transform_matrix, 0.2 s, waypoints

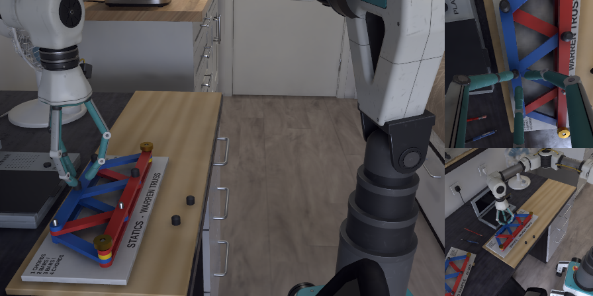R 612 -8 89, 0 0 -100, -63 78 0, 22, tips 0 -18 200, 15 9 199, -15 9 199. Base. Camera 495 778 513, -16 -88 -44, -98 19 0
matrix: -0.779 -0.628 0.002 0.612 -0.628 0.779 0.002 -0.008 -0.003 0.000 -1.000 0.089; gripper: 0.022; thumb: 0.000 -0.018 0.200; index: 0.015 0.009 0.199; middle: -0.015 0.009 0.199
base: 0.000 0.000 0.000

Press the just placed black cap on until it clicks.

matrix: -0.778 -0.628 0.001 0.606 -0.628 0.778 0.002 -0.001 -0.002 0.001 -1.000 0.086; thumb: 0.000 -0.017 0.199; index: 0.014 0.008 0.199
